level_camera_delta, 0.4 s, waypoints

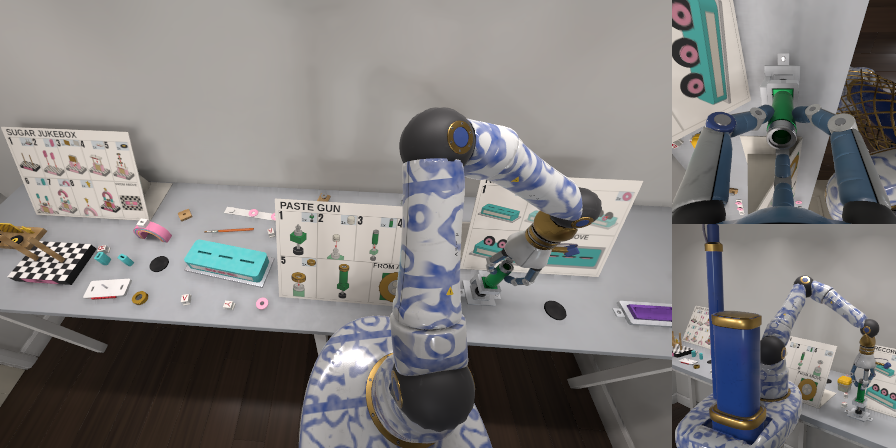R 425 630 331, -2 100 1, -56 0 -83, 25, tips 0 -21 146, 16 10 145, -19 9 146. Base. Camera 779, 0 79 61, 100 0 0

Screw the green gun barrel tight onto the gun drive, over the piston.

R501497500500478500505t500497500i503502500m498501500 B500500500
